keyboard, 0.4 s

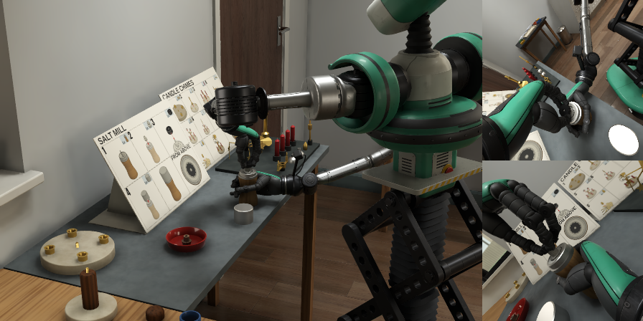R -17 834 1894, -81 10 -58, -59 -5 81, 0, tips 15 36 121, 20 58 123, 5 40 115, -12 50 119, -28 95 107. L 16 760 1913, -1 100 -1, -71 -1 -70, 18, tips 15 -30 124, 24 -62 125, 6 -64 124, -10 -42 56, -22 -42 51. Base. Camera 899, 0 37 93, 100 0 0

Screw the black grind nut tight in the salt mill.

L> e47 x15
